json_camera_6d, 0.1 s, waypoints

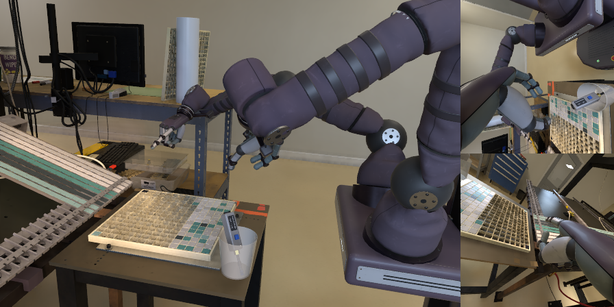R -211 2 1332, -18 98 9, -51 -2 -86, 0, tips 27 84 91, 27 159 110, 5 31 67, -8 30 61, -22 30 56. L 32 22 816, -43 58 70, -81 10 -58, 52, tips 15 -8 140, 24 -75 141, 6 -75 141, -9 -32 70, -22 -32 62. Camera 526, 5 -96 -29
{"right": {"position": [-0.211, 0.002, 1.332], "rotation": [0.839, 0.198, -0.507, -0.514, -0.015, -0.858], "gripper": 0.000, "thumb": [0.027, 0.084, 0.091], "index": [0.027, 0.159, 0.110], "middle": [0.005, 0.031, 0.067], "ring": [-0.008, 0.030, 0.061], "little": [-0.022, 0.030, 0.056]}, "left": {"position": [0.032, 0.022, 0.816], "rotation": [0.400, 0.811, -0.427, -0.811, 0.096, -0.577], "gripper": 0.052, "thumb": [0.015, -0.008, 0.140], "index": [0.024, -0.075, 0.141], "middle": [0.006, -0.075, 0.141], "ring": [-0.009, -0.032, 0.070], "little": [-0.022, -0.032, 0.062]}}

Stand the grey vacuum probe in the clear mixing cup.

{"right": {"position": [-0.211, 0.002, 1.332], "rotation": [0.839, 0.203, -0.505, -0.511, -0.024, -0.859], "gripper": 0.000, "thumb": [0.027, 0.084, 0.093], "index": [0.028, 0.158, 0.110], "middle": [0.005, 0.031, 0.067], "ring": [-0.008, 0.030, 0.061], "little": [-0.022, 0.030, 0.056]}, "left": {"position": [0.033, 0.013, 0.812], "rotation": [0.397, 0.819, -0.413, -0.809, 0.101, -0.579], "gripper": 0.053, "thumb": [0.015, -0.008, 0.140], "index": [0.024, -0.076, 0.141], "middle": [0.006, -0.076, 0.141], "ring": [-0.009, -0.033, 0.069], "little": [-0.022, -0.032, 0.062]}}
